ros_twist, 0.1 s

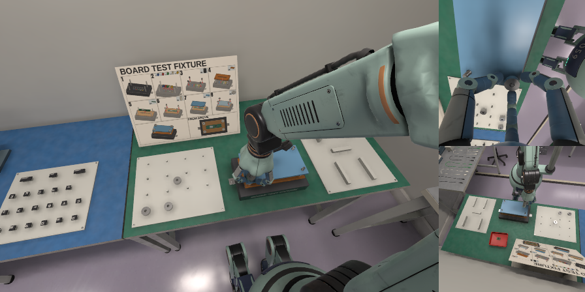R 277 59 115, -1 0 -100, -95 30 1, 35, tips 0 -25 146, 22 13 147, -22 13 146. Base. Head -10 56. Camera 50 198 643, 55 -10 -83, -17 -98 0

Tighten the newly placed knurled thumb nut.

twist: {linear: {x: 0.000, y: 0.000, z: 0.000}, angular: {x: -0.02, y: 0.01, z: 0.05}}
gripper: {position: 0.035}
thumb: {thumb_x: 0.000, thumb_y: 0.000, thumb_z: 0.000}
index: {index_x: 0.000, index_y: 0.000, index_z: 0.000}
middle: {middle_x: 0.000, middle_y: 0.000, middle_z: 0.000}
cmd_vel: {linear: {x: 0.000, y: 0.000}, angular: {z: 0.00}}
head: {pan: 0.00, tilt: 0.00}
